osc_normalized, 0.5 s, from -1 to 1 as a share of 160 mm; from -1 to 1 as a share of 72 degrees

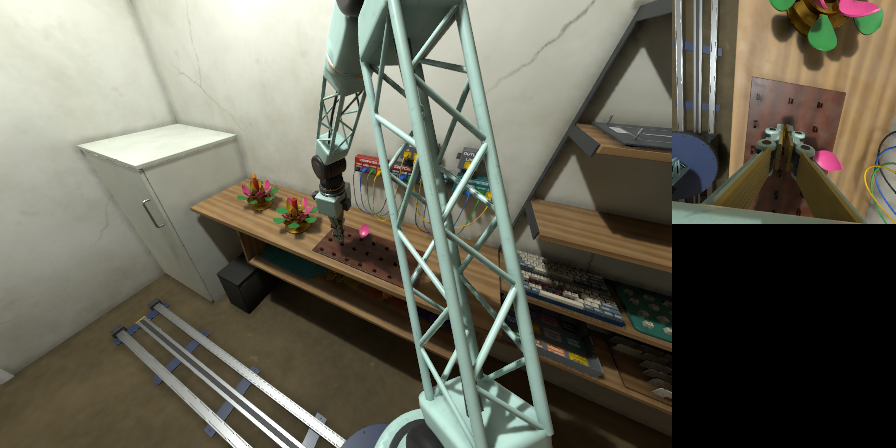R 744 -81 78, 10 -16 -98, 65 -74 18, 3. Base. Head -20 37. Camera 62 181 682, 75 -27 -60, -34 -94 0

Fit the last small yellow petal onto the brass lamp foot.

[0.000, -0.001, 0.081, 0.000, 0.000, 0.000, 1.00, 0.000, 0.000, 0.000, 0.000, 0.000]
